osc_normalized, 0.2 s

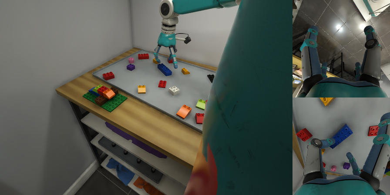R 388 -665 76, 5 -3 -100, 55 84 0, 45, tips 0 -30 123, 96 0 108, 0 29 123, -92 0 113. L 99 518 185, 0 0 -100, 0 -100 0, 126, tips 0 73 123, 73 0 123, 0 -73 123, -73 0 123. Base. Head -58 40. Camera 120 -72 374, 41 -65 -64, -85 -53 0

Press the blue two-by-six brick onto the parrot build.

[-0.013, -0.049, -0.011, 0.008, 0.000, -0.021, 0.28, 0.000, 0.000, 0.000, 0.000, 0.000, 0.000, 0.000, 0.000, 0.000, 0.008, 0.000, 0.007, 0.000, 0.000, 0.000, 0.000, 0.000, 0.000, -1.00, 0.000, 0.000, 0.000, 0.000, 0.000, 0.000, 0.000, 0.000, 0.000, 0.000, 0.000, 0.000, 0.000, 0.000, 0.000, 0.000, 0.000]
